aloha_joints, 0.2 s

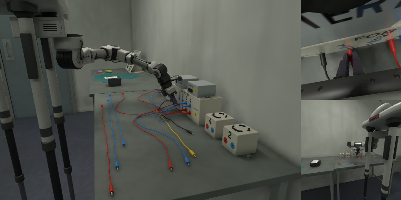R joints -57 92 105 111 -63 -62 -62, 795 21 862, 43 0 -90, 0 -100 0, 10. Torso joints 672. Base. Camera 349 -1072 1239, 25 92 -29, 97 -26 -1
[-0.992, 1.599, 1.826, 1.930, -1.101, -1.083, -1.089, 0.09, 0.672, 0.000, 0.000, 0.000]

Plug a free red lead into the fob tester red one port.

[-0.976, 1.593, 1.822, 1.897, -1.103, -1.076, -1.072, 0.00, 0.672, 0.000, 0.000, 0.000]
